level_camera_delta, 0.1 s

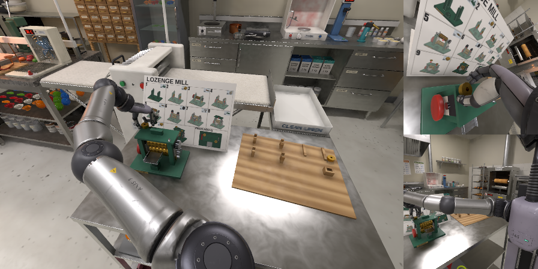R -221 438 580, -1 100 -1, 87 1 50, 38, tips 13 13 104, 20 64 105, 5 64 105, -8 34 55. Base. Head -78 40. Camera 597, 0 65 76, 100 0 0

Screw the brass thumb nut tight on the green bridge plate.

R500499499501447500499t500501500i500500500m500500500r500500500 B500500500
